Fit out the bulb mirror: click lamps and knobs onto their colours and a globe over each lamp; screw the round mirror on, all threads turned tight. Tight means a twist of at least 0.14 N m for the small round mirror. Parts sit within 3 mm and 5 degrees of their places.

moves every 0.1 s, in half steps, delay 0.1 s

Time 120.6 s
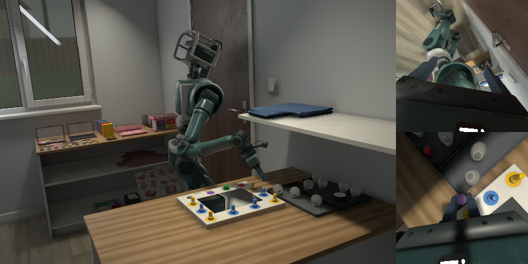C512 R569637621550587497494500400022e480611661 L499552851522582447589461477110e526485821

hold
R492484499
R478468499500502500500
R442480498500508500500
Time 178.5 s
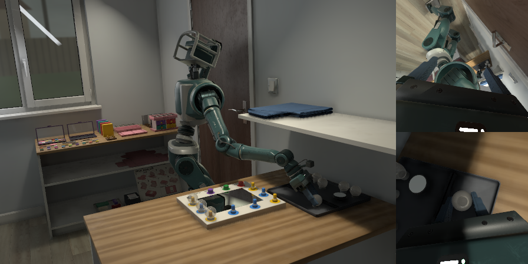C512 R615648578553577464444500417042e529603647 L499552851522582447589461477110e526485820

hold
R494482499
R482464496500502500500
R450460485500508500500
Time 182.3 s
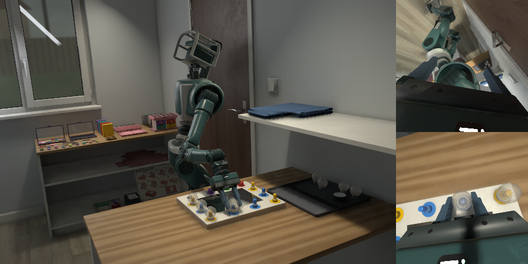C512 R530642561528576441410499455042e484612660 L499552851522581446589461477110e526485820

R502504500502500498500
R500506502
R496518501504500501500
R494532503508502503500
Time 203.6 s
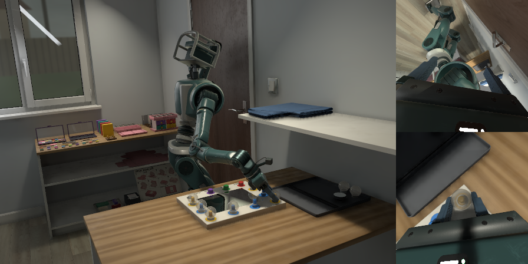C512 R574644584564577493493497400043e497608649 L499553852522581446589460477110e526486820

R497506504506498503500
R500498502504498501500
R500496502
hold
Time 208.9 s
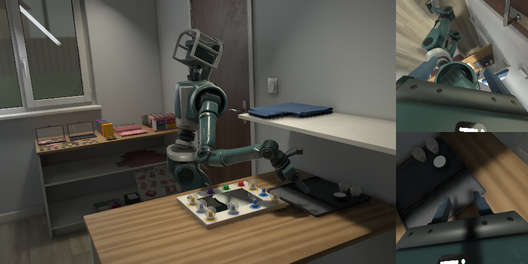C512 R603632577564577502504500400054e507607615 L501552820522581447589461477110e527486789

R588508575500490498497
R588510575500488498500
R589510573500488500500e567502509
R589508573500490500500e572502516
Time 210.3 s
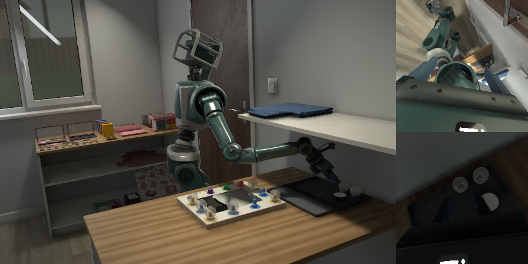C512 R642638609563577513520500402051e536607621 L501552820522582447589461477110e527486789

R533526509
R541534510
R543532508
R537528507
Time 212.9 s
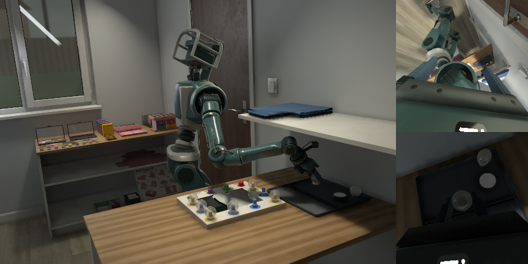C512 R620634606560577524537500407042e519607616 L501552819522582447589461477110e527486789

R386492480502482500500e417500504
R386492480502482500500e422500509
R388492480500482500500e427498514
R385494482500482502500e429494516
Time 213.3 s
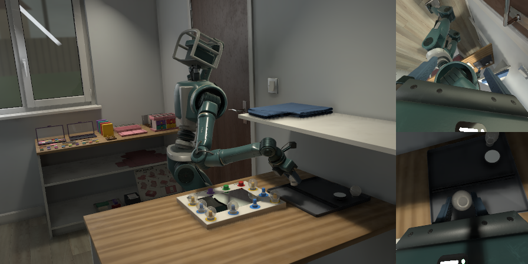C512 R595632602557576531549500413042e501608617 L501552819522582447589461477110e527486789

R384494480502482502500e433492517
R386492480502482500500
R392492481502482500500
R399494484500484500500
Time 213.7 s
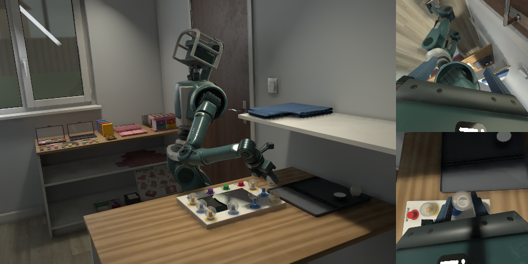C512 R570630598552576539560500420042e486606621 L501552819522582447589461477110e527486789

R429504490500490502500
R460514496500494502500
R484512500
hold
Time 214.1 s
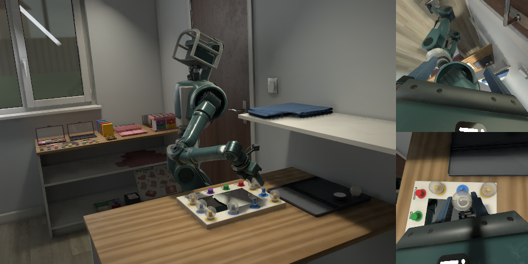C512 R557632596548577542566500425042e477604624 L501552820522582447589461477110e527486789

hold
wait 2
R514502512
R531506527
R540514534
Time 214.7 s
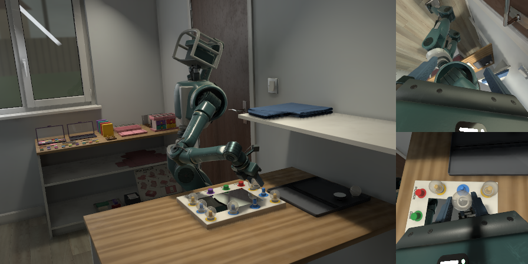C512 R558632597548577542566500425042e477604624 L501552819522582447589461477110e527486789

R540520534
R524530519e513518510
R507536507e508516513
R500530500
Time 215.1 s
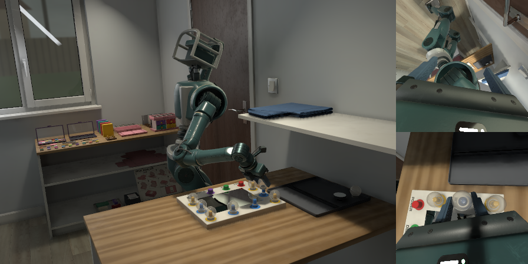C512 R565637603548577542566500425042e480608625 L501552820522581447589461477110e527486789

R498520500
R498518500
R498518500
hold
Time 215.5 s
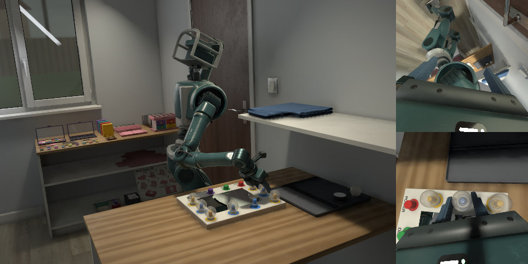C512 R565642603549577542566499425042e481609627 L501552820522581447589461477110e527486789

hold
R498514502
R495522503499500504500
R494530503497500506500
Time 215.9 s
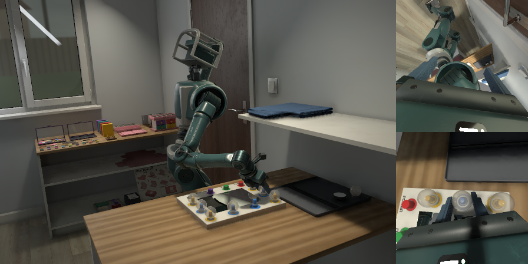C512 R565643603549576542566499425042e481609627 L500552820522581446589461477110e527486789

R494536503
R493538505
R491536505501502508500
R491536505
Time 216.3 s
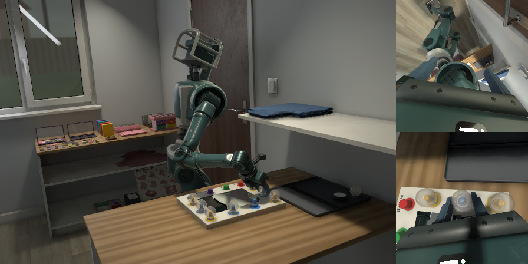C512 R566643603550577541566497425042e480609628 L500553820522581446589460477110e527485789

hold
hold
hold
R495516503503500506500
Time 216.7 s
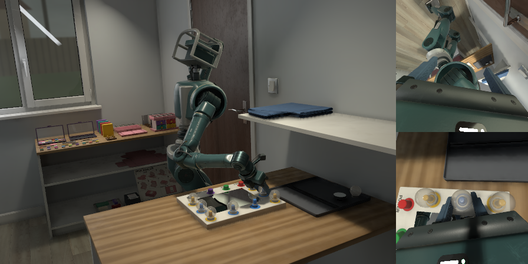C512 R566644603550577540565497424041e480610628 L500553820522581446589460477110e527486789

R498504502505498505511
R498502502
R502498502
hold
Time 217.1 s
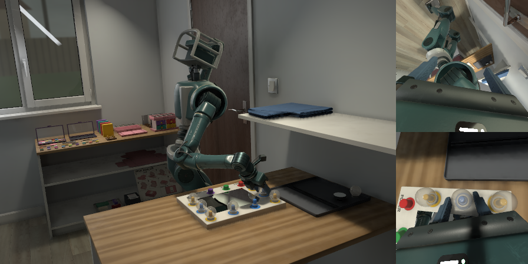C512 R565644603548577542566500425052e481609627 L501552819522582447589461477110e527486789

R500494500500500500500
R500474498
R500452498500500500497
R500450500
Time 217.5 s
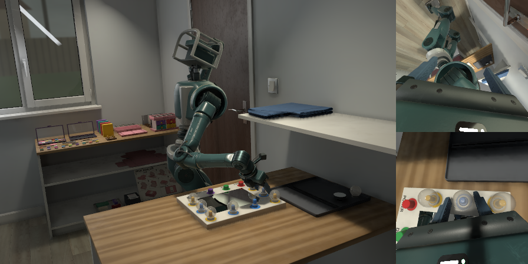C512 R565642604548577542566500425052e480609627 L501552819522582447589461477110e527486789

R500460500e503496492
R500476498
hold
hold
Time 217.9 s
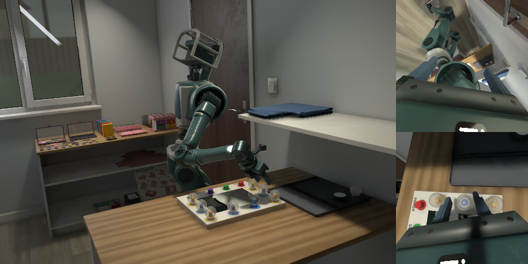C512 R565633603548577542566500425049e481607625 L501552820522581447589461477110e527486789

R500502500500500500477
hold
hold
hold
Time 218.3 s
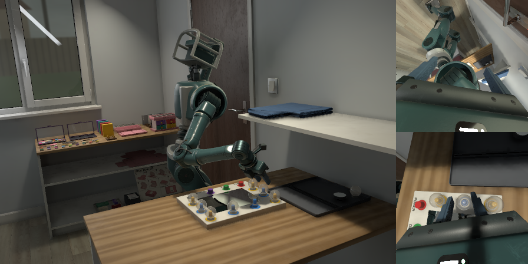C512 R565633603548577542566500425036e481607624 L501552820522582447589461477110e527486789

hold
hold
hold
R500508500
R498516500
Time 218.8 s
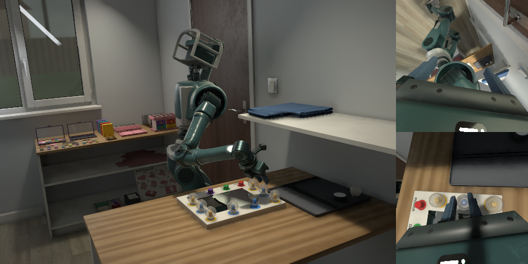C512 R565633603548577542566500425026e481607624 L501552820522582447589461477110e527486789

R498522502
R495526503498500502500
R494534503497502506497
R494542503499502508509
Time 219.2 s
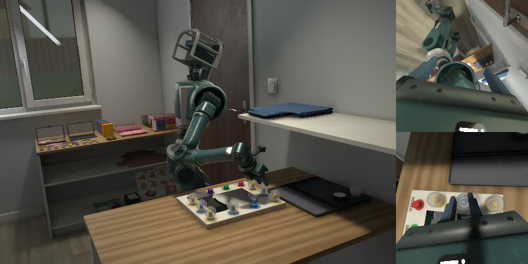C512 R565635603549577541566498425027e480607625 L500552820522581446589460477110e527486789

R494546503
R491546505501500510500
hold
hold
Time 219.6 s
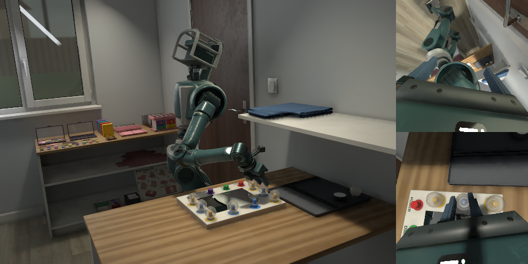C512 R565635603550577540565497424028e480608626 L500553820523581446589460477110e527486789

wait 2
R495528503503500508500
R498512502505498507500
R500500500505498505500
R500494500502500502524
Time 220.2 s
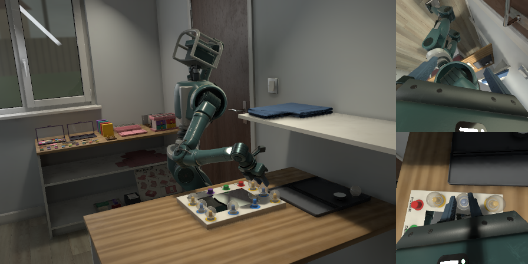C512 R565635603549577541566499425027e480608625 L501552820522581446589461477110e527486789

R500494502
R502496500500500500500
hold
R500500500
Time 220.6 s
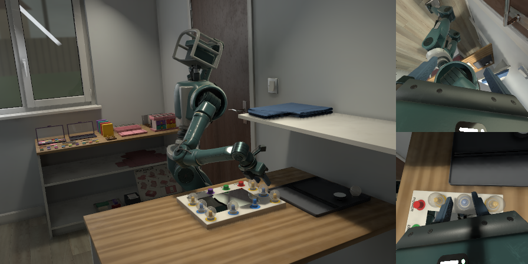C512 R565634603549577542566500425049e480607625 L501552820522582447589461477110e527486789

hold
R500504500
R500522500
R500540502
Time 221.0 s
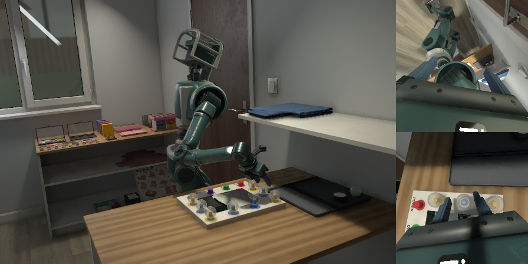C512 R565635603548577542566500425051e480607625 L501552820522582447589461477110e527486789

R500540502
R500532500
R500518500
hold
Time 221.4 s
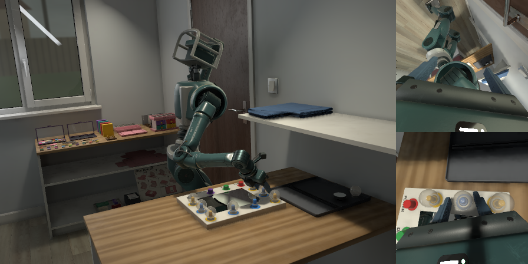C512 R565643604548576542566500425051e480609627 L501552820522582447589461477110e527486789

hold
hold
hold
R500502500500500500478
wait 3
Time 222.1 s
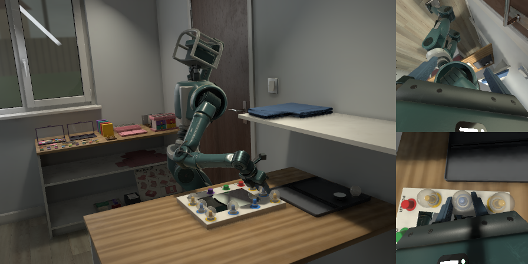C512 R566643603549576542566500425042e480609627 L501552819522582447589461477110e527486789

hold
hold
R500500500
R500498500
hold
R500496500
hold
hold
R500500500
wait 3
R500500500500500500513
hold
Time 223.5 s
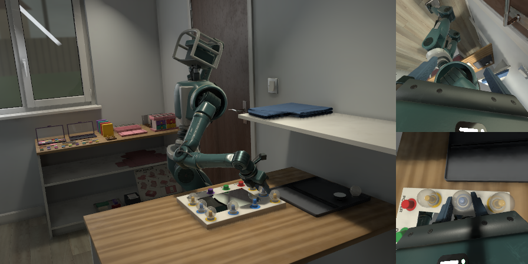C512 R566643603549576542566500425041e480609627 L501552820522582447589461477110e527486789

hold
hold
R502492502
R505470505
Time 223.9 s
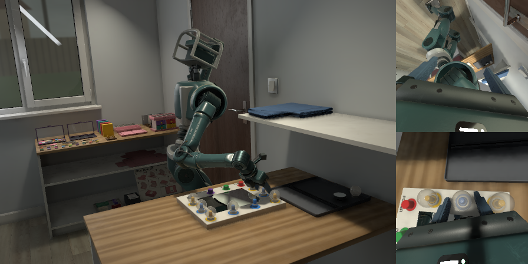C512 R566643603549576542566500425054e481609627 L501552820522582447589461477110e527486789

R523456511500506500500
R563464527500518500500
R598480534500530500500
R616490522500534500500e564522491
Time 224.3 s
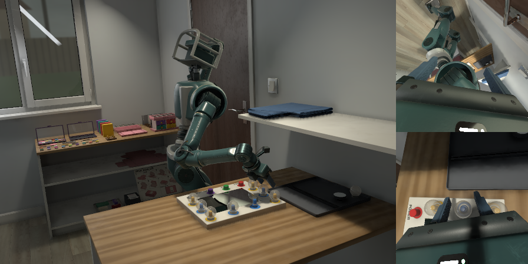C512 R572636607551577539561500421054e483609625 L500552820522582447589461477110e527486789

R622496505500534500500
R625496489500534498500
R622496479498534498500
R623498473498534500500e597498485
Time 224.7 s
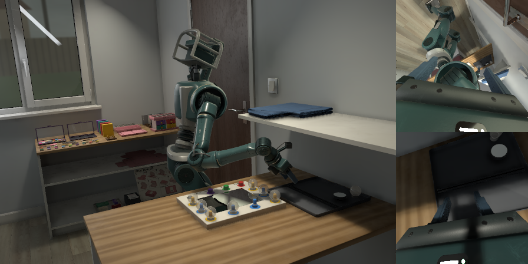C512 R599634609559577525539501408054e499612621 L501552820522581447589461477110e527486789

R623498471500534500500e604494490
R621498471500534500500e604488496
R619498470498534500500e606484505
R617500472498534500500e607482515
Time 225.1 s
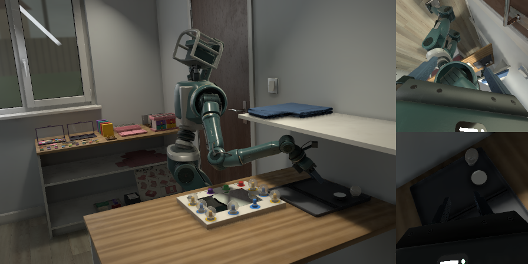C512 R626634603563577510514501401054e522610619 L501552820522582447589461477110e527486789

R600508478498528498500e594482521
R564524487498516498500e559492523
R533530497
R512520500
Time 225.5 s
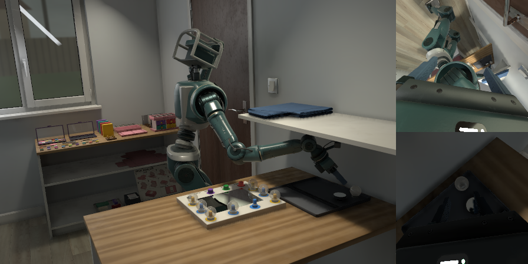C512 R647635599564576497494500400054e541606623 L501552820522582447589461477110e527486789

hold
hold
hold
R500502500
hold
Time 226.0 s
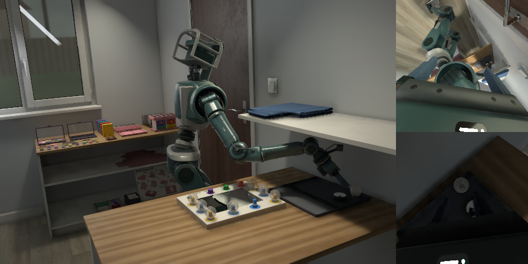C512 R649638599565576496494500400054e543606624 L501552820522581447589461477110e527486789

hold
R514512498
R531526496500500502500
R541534498
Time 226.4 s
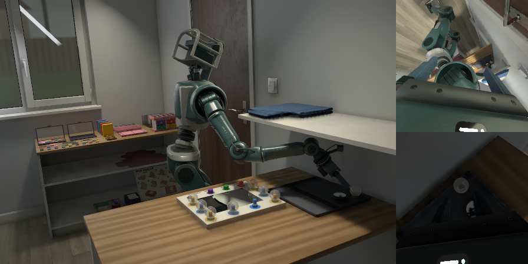C512 R650639598565576496494500400054e544606624 L500552820522581447589461477110e527486789

R543534496
R537528495
R529522498
R516514500
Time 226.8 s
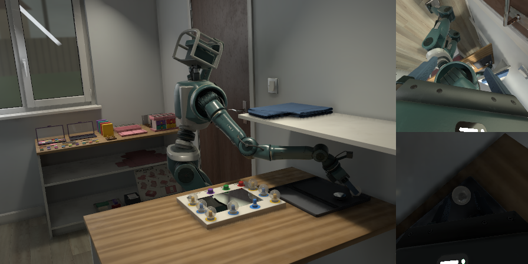C512 R659646598564577496494500400054e555602629 L501552820522582447589461477110e527486789

R506506499
hold
hold
R500498500500502500476
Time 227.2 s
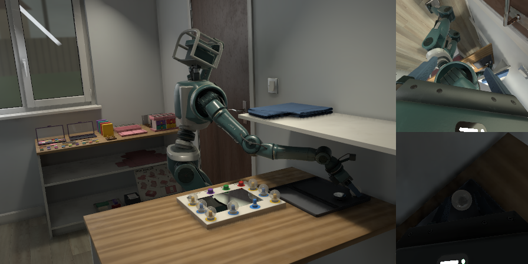C512 R662648598564577496494500400054e558600630 L501552820522582447589461477110e527486789

hold
R500500500500500500500
hold
hold
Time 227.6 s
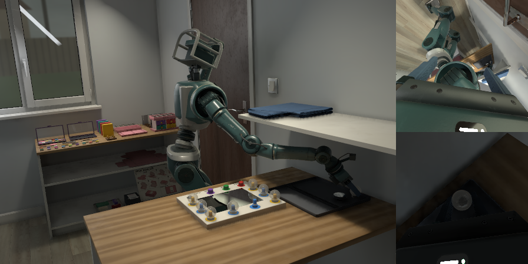C512 R662648598564577496493500400042e558601630 L501552820522582447589461477110e527486789

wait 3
R496478499
R486458496
R452454481e448518470
R415462470e415528458
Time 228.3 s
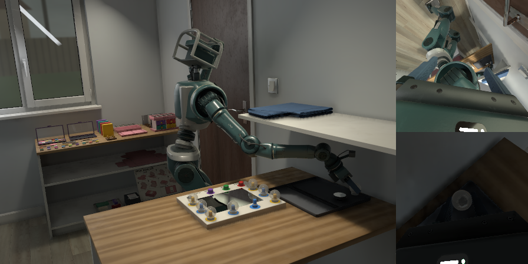C512 R660643597564577495493500400042e555601628 L501552820522582447589461477110e527486789

R394470461e396522453
R388476460e395514459
R385478460e395510469
R385478460e400508480
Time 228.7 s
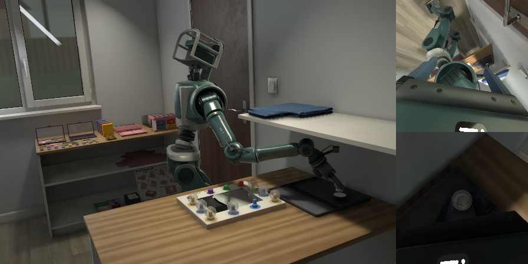C512 R639636589564577495493500400042e534606619 L501552819522582447589461477110e527486789

R386480462502500500500e407508489
R386482462e411508498
R384484465e414508508
R379488473e413510518
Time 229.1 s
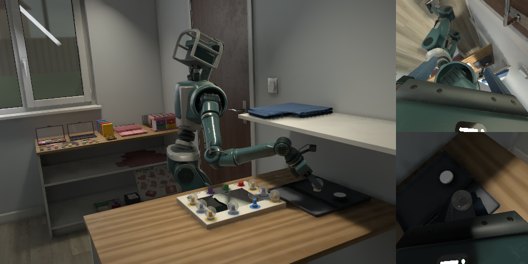C512 R613632581564577496493500400042e513608616 L501552819522581447589461477110e527486789

R377494481e414512526
R379498487e417512533
R376500491e418508539
R374500494e419504543
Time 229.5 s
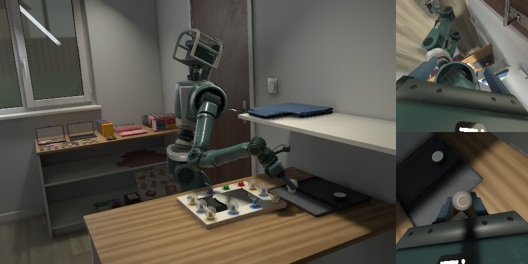C512 R586629576564577496493500400042e494610622 L501552819522582447589461477110e527486789

R373500496e423500546
R375502497e429498547
R379502497e437494546
R387502496e446492543
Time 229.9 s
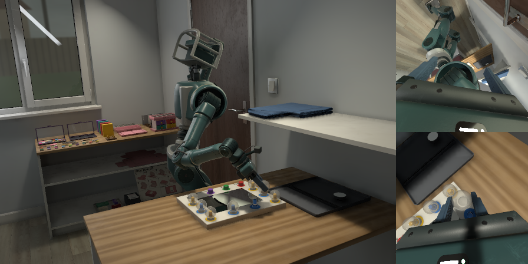C512 R559629575564577495493500400042e477611632 L501552820522582447589461477110e527486789

R420510497
R458518500
R482514499
hold
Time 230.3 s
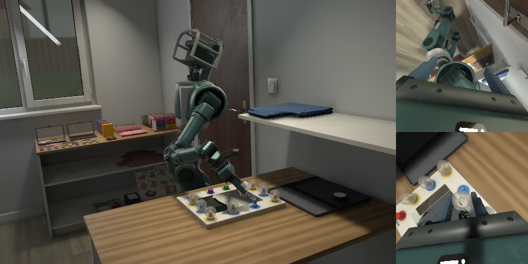C512 R541631575564577496493500400042e468610639 L501552820522582447589461477110e527486789

hold
hold
hold
R522502499
R545506496
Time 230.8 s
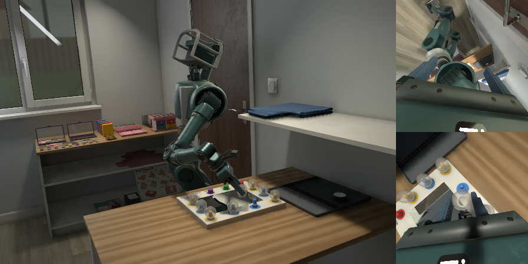C512 R540632575564577496493500400042e468610639 L501552820522582447589461477110e527486789

R555512496
R555518496
R535530497
R510538499
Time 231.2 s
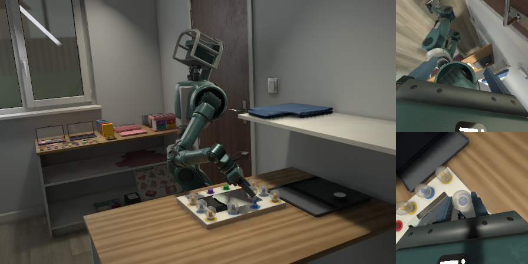C512 R551634574564577496493500400042e473611635 L501552820522582447589461477110e527486789

R500530502
R498522502e507510509
R498518500
R498516500
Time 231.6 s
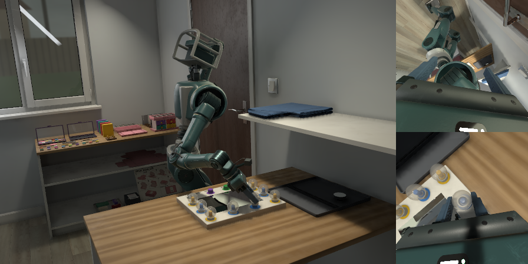C512 R553641574564577496493500400042e475613637 L501552820522581447589461477110e527486789

R500516502
hold
hold
R500502502502498500510
